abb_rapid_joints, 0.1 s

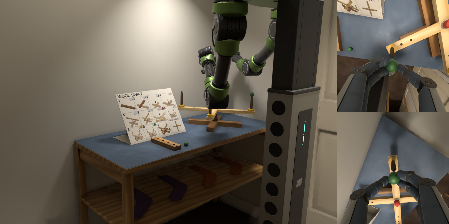R joints 27 50 61 34 -89 125, 713 -481 1063, 0 0 -100, -83 -56 0, 15, tips 0 -16 145, 12 17 146, -12 16 146. L joints -35 20 115 31 -104 145, 443 -103 1070, 0 0 -100, 7 -100 0, 16, tips 0 17 145, 12 -17 146, -12 -15 147. Torso joints 677. Base. Camera -791 1313 1351, 74 -64 -21, -65 -76 0
T_ROB_R: MoveAbsJ [27.5,49.6,61.0,34.1,-88.9,124.6], vmax, fine, tool0;
T_ROB_R: g_MoveTo 15.3;
T_ROB_R: Set_thumb [0.0,-15.7,145.2];
T_ROB_R: Set_index [11.5,17.2,146.4];
T_ROB_R: Set_middle [-11.5,16.2,146.1];
T_ROB_L: MoveAbsJ [-35.3,20.1,114.6,31.1,-104.4,145.3], vmax, fine, tool0;
T_ROB_L: g_MoveTo 15.7;
T_ROB_L: Set_thumb [0.0,17.2,145.0];
T_ROB_L: Set_index [11.5,-16.8,146.3];
T_ROB_L: Set_middle [-11.5,-14.5,146.6];
Set_torso [677.4];
Set_base [0.0,0.0,0.0];

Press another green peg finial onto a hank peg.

T_ROB_R: MoveAbsJ [27.6,49.2,60.5,34.6,-87.7,123.8], vmax, fine, tool0;
T_ROB_R: g_MoveTo 0.8;
T_ROB_R: Set_thumb [0.0,-5.7,141.2];
T_ROB_R: Set_index [11.5,8.3,143.4];
T_ROB_R: Set_middle [-11.5,8.7,143.5];
T_ROB_L: g_MoveTo 1.1;
T_ROB_L: Set_thumb [0.0,8.1,141.8];
T_ROB_L: Set_index [11.5,-9.3,144.1];
T_ROB_L: Set_middle [-11.5,-6.0,143.8];
Set_base [0.0,-0.1,0.0];
